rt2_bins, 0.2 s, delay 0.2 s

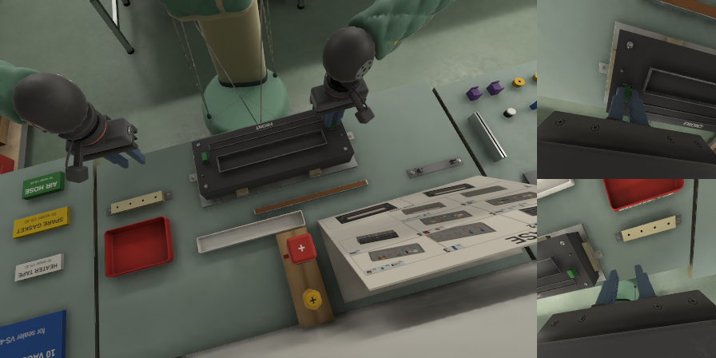R 729 -107 152, 0 0 -100, 20 -98 0, 30. L 617 356 88, 0 1 -100, 23 -97 -1, 11. Camera 975 240 665, -34 -7 -94, 1 100 -8

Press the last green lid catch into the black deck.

0 128 128 128 128 128 128 186 129 128 128 128 128 128 255
